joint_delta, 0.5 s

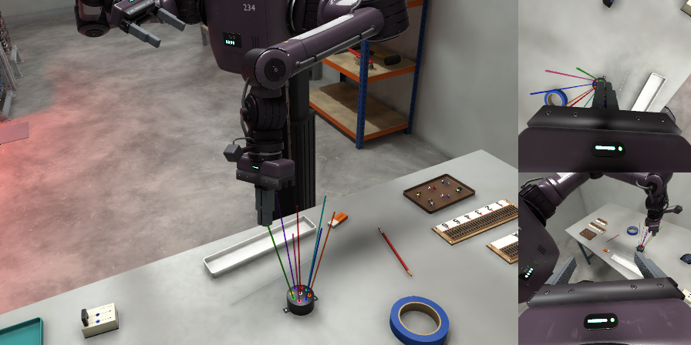R joints 82 53 -46 114 -68 45 -105, 393 -35 498, -18 86 -48, 98 20 -2, 110. L joints 111 49 -117 83 -69 -2 111, 619 348 238, 32 12 -94, -19 -97 -19, 2. Torso joints 829. Camera 1180 724 793, -69 -47 -55, -52 85 -7

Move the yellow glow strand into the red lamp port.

R500499500500500500500500 L521491516492467517500498
